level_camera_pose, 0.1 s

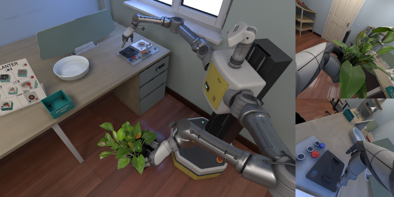R -175 818 1378, -15 98 15, -70 0 -71, 74, tips 9 -10 133, 17 112 134, 7 47 80, -11 43 71. L -41 699 309, -84 43 33, 36 0 93, 71, tips 12 -9 134, 25 -99 137, 7 -92 135, -11 -47 60. Base. Camera 1681, 1 75 66, 100 -1 0
R456705594485598515430500429074t500500500i500500500m500500500r500500500 L490675327416543533536500593071t500500500i500500500m500500500r500500500 B500500500

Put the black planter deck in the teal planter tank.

R457705596486598515429500429074 L490675327416543533536500593056t495484499m501514497
